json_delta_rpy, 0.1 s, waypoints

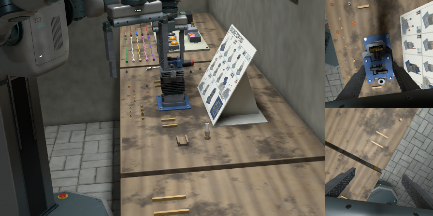R 732 -405 348, 0 1 -100, -64 -77 0, 128. L 522 214 178, 0 0 -100, 86 51 0, 69. Base. Camera 1372 -1529 734, -43 83 -36, 90 44 -6

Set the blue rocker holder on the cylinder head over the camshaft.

{"right": {"position": {"x": -0.3, "y": 0.8, "z": 0.4}, "rotation": {"roll": -0.1, "pitch": 0.0, "yaw": 0.5}}, "left": {"position": {"x": 0.2, "y": 0.3, "z": -8.9}, "rotation": {"roll": -0.3, "pitch": -0.1, "yaw": -0.8}, "grip": 0.46}}
